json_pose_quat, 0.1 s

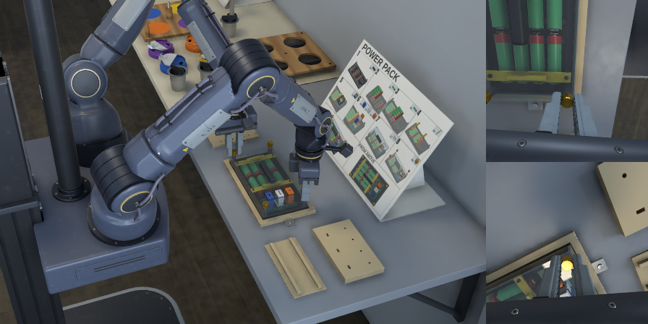R 510 -147 56, 0 0 -100, -40 -92 0, 15. L 408 75 57, 0 0 -100, -100 7 0, 15. Base. Camera -120 -1261 1169, 30 72 -63, 93 -37 2
{"right": {"position": [0.510, -0.147, 0.056], "rotation": [0.001, -0.979, 0.204, -0.001], "gripper": 0.015}, "left": {"position": [0.408, 0.075, 0.057], "rotation": [0.001, -0.682, 0.732, -0.001], "gripper": 0.015}, "base": [0.000, 0.000, 0.000]}

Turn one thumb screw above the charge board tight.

{"right": {"position": [0.510, -0.147, 0.055], "rotation": [0.000, -0.888, 0.461, -0.001], "gripper": 0.009}, "left": {"position": [0.408, 0.076, 0.056], "rotation": [0.000, -0.460, 0.888, -0.001], "gripper": 0.009}}
